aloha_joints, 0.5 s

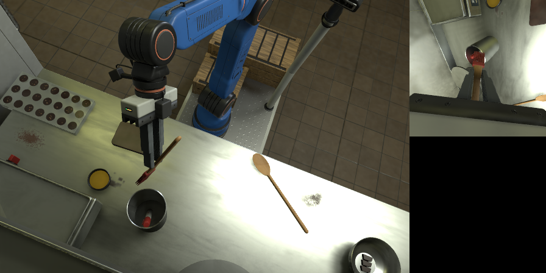R joints 17 -9 79 25 79 -91, 812 -116 264, 58 26 -77, -81 31 -50, 20. Camera 996 13 957, -38 -5 -92, -36 93 10
[0.292, -0.157, 1.387, 0.433, 1.375, -1.588, 0.15]

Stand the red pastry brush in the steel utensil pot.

[0.269, 0.067, 1.089, 0.465, 1.609, -1.025, 0.00]
